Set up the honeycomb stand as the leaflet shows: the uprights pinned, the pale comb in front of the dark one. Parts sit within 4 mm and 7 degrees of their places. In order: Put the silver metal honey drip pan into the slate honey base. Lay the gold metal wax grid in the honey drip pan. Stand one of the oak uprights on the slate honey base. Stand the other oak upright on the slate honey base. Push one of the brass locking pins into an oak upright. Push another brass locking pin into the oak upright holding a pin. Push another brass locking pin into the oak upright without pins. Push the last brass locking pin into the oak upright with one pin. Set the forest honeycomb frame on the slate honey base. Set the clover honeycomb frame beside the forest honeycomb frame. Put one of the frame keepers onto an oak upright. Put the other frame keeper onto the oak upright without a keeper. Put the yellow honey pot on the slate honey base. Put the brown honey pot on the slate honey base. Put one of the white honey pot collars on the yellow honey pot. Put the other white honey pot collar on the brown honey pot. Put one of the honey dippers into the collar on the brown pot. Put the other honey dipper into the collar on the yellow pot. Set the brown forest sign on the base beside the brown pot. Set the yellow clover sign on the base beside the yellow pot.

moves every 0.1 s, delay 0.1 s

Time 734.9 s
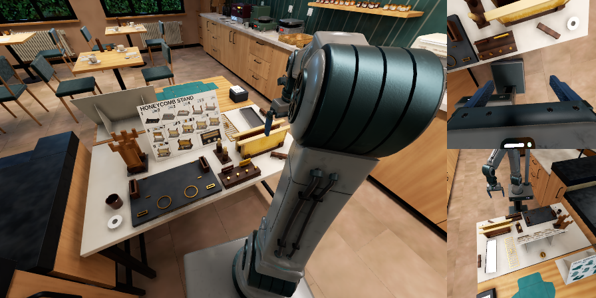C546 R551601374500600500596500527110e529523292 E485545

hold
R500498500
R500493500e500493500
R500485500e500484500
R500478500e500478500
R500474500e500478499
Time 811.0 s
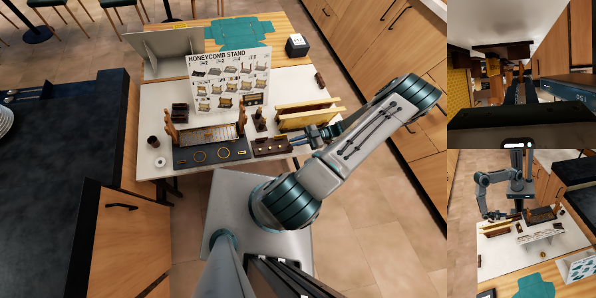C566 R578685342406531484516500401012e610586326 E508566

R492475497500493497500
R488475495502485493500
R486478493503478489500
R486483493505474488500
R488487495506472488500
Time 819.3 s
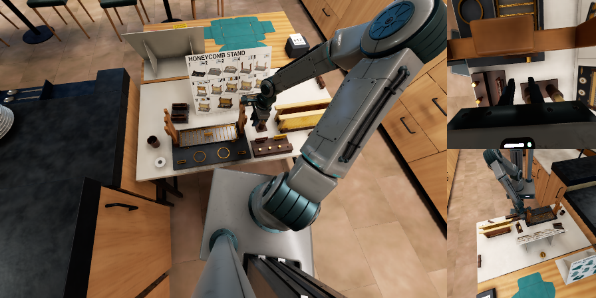C566 R534678367485599497483501599025e577550329 E508566

R536475479505500470500
R535480473505500470500e449475482
R533487468504500470500
R529497464505500470500
R523507464505500470500
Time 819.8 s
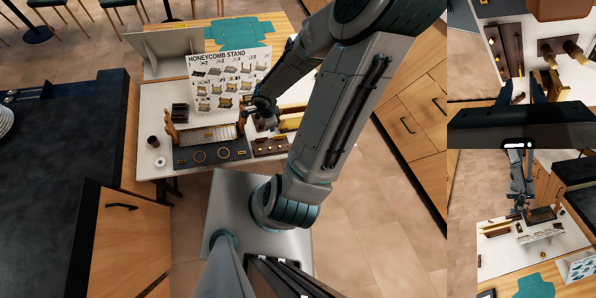C566 R552666355536593506483501599033e549532319 E508566

R516519468505500471500
R511527474505500474500
R505531482503500482500
R500530490501500490500e479547538
R501523495
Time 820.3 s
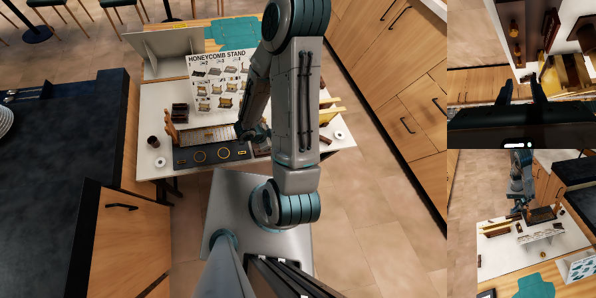C566 R560677339574566513483500599033e530549338 E508566

R502515498
hold
R500502500
hold
hold
R506504502
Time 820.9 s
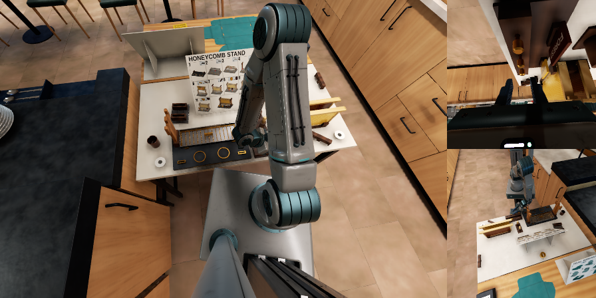C566 R561683339575565513483500599033e527559345 E508566

R511507503501499499500
R514510503
R512511503
R512510502
R511509501
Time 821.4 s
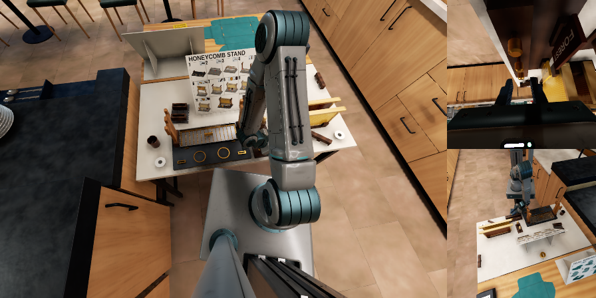C566 R565687340576564514482499598033e529563348 E508566

R508506501
R505504501
hold
hold
hold
R500500500500500500474
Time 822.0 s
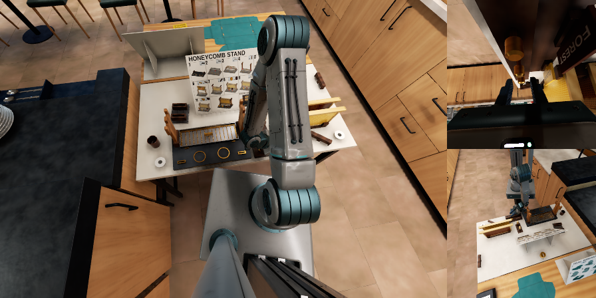C566 R569690341576564514482500598033e531566350 E508566

hold
hold
hold
hold
hold
R500493500
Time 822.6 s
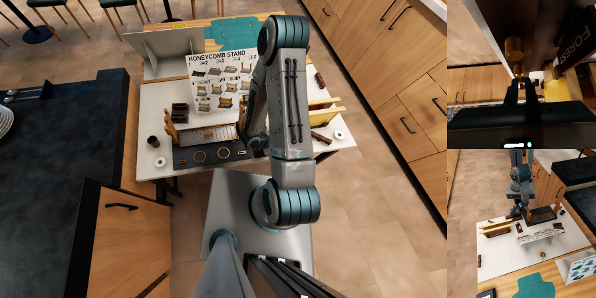C566 R569690341576564514482500598012e531566350 E508566

R500486501
R500481500
R500480500
R497479504498499503500
R494480508494499507500
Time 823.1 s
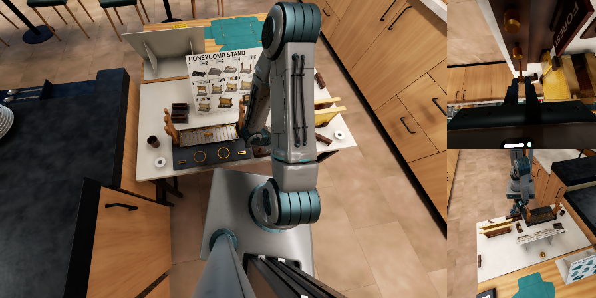C566 R569683341575564514482499598012e532558345 E508566

R491485509489498514500
R488491509484498521500
R487495509483499525500
R485496509484499526500
R484498510485501528500e550492483
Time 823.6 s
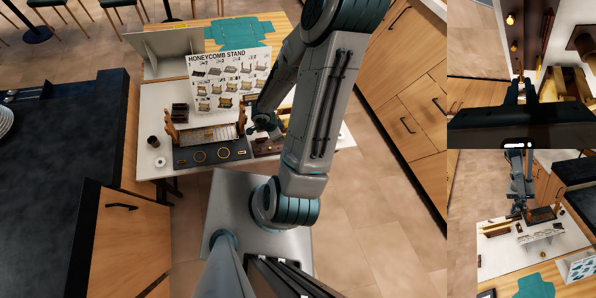C566 R563676345551586497477517596012e544541331 E508566

R482500511487503529500e558502488
R481503511490505530500e562512492
R478506511494505531500
R478509512499506531500
R479512513505507530500
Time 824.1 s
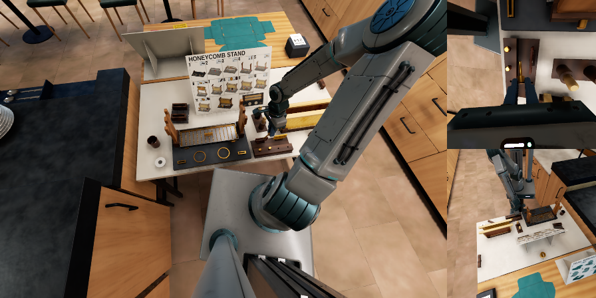C566 R553677351501598480472520594012e572543324 E508566

R480513513511507529500
R481512513515506528500
R484511513519504526500
R486510513521502524500
R486510512523500522500
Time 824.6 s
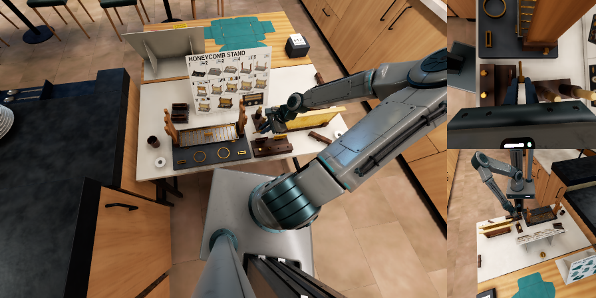C566 R544683358454589504478484596012e604560316 E508566

R487510511523499520500
R488512510520499516500
R488514510516498512500
R489514508509499507500
R492512504
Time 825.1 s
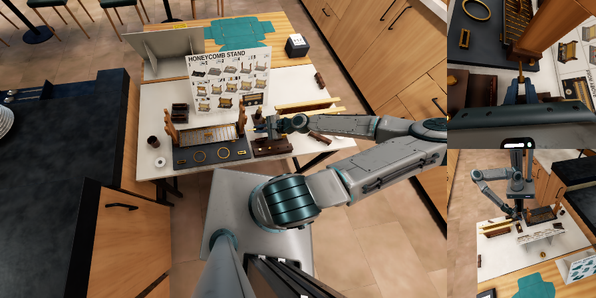C566 R537689364431566529485448584012e627594300 E508566

R495507501
hold
hold
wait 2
R499500499
R497500498
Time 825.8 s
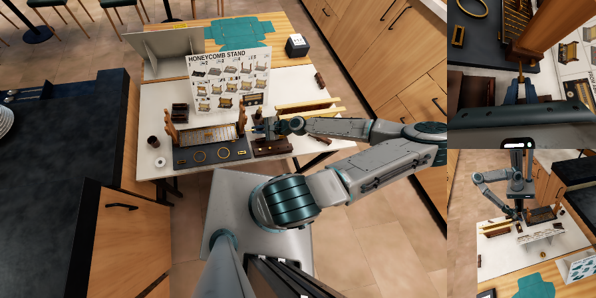C566 R536692365430565530486447584012e628599301 E508566

R496500497
R495500497
R494500498
R494500499
R494500499
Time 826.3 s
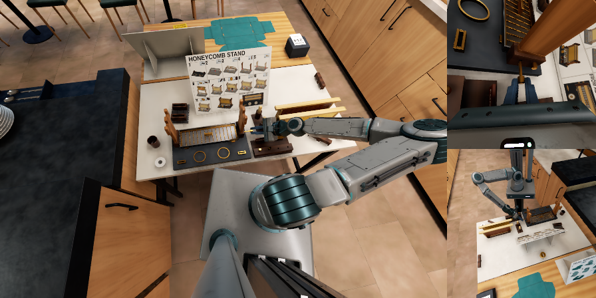C566 R534692363430565530486447584012e627598303 E508566

R494499499
R494499499500499500500
R494500499
R494500499
R494500499
